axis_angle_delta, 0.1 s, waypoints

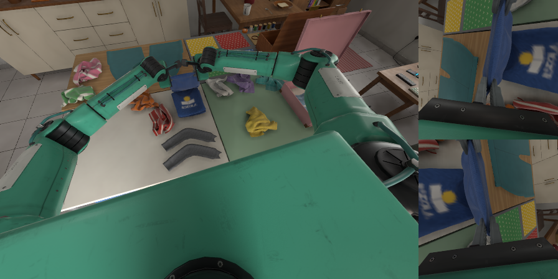R 786 -155 991, 66 18 -73, 75 -3 67, 8. L 788 -13 990, 64 -24 -73, -75 2 -66, 8. Base. Head -18 62. Camera 119 -21 1497, 44 -14 -88, -30 -95 0

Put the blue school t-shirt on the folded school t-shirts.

right position: -3.1 0.1 -2.6; rotation: -0.85 -0.52 0.07 0.2; gripper: 0.5
left position: -3.1 0.1 -2.5; rotation: -0.01 -0.98 0.17 1.3; gripper: 0.5
base: 0.0 -0.1 0.0
